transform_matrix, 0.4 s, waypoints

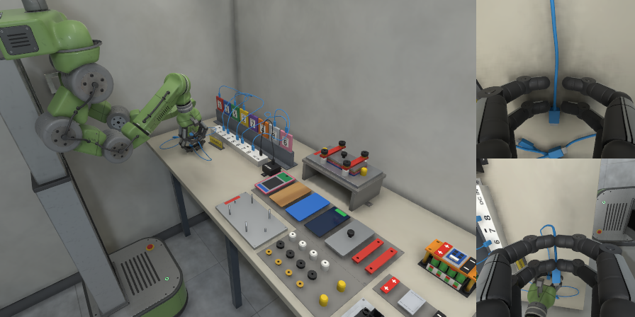R 410 -148 983, 17 3 -98, -98 4 -17, 0, tips 19 -7 131, 18 6 131, -18 8 131, -18 -7 131. L 485 84 799, 0 0 -100, -99 14 0, 14, tips 19 15 131, 18 -15 131, -18 -15 131, -18 15 131. Base. Camera -10 -1135 1557, 45 71 -54, 83 -56 -5
right matrix: -0.036 -0.985 0.170 0.410 -0.999 0.041 0.027 -0.148 -0.034 -0.169 -0.985 0.983; gripper: 0.000; thumb: 0.019 -0.007 0.131; index: 0.018 0.006 0.131; middle: -0.018 0.008 0.131; ring: -0.018 -0.007 0.131
left matrix: -0.143 -0.990 -0.001 0.485 -0.990 0.143 -0.001 0.084 0.001 0.001 -1.000 0.799; gripper: 0.014; thumb: 0.019 0.015 0.131; index: 0.018 -0.015 0.131; middle: -0.018 -0.015 0.131; ring: -0.018 0.015 0.131
base: 0.000 0.000 0.000

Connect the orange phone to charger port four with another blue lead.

right thumb: 0.019 0.002 0.125; index: 0.018 -0.008 0.123; middle: -0.018 -0.006 0.122; ring: -0.018 0.007 0.122
left gripper: 0.000; thumb: 0.019 0.007 0.131; index: 0.018 -0.007 0.131; middle: -0.018 -0.007 0.131; ring: -0.018 0.007 0.131
